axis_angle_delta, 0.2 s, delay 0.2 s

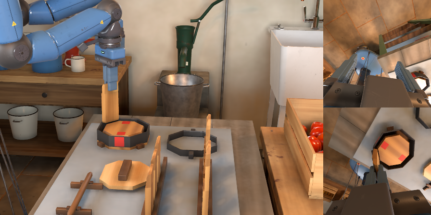R 430 -114 168, 0 0 -100, 19 -98 0, 8. L 545 157 203, 0 0 -100, 34 -94 0, 94. Base. Camera -122 -1425 603, 46 82 -34, 88 -48 1

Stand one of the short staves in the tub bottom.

right position: 0.0 0.0 -3.0; gripper: 0.0
left position: 0.0 0.0 0.0
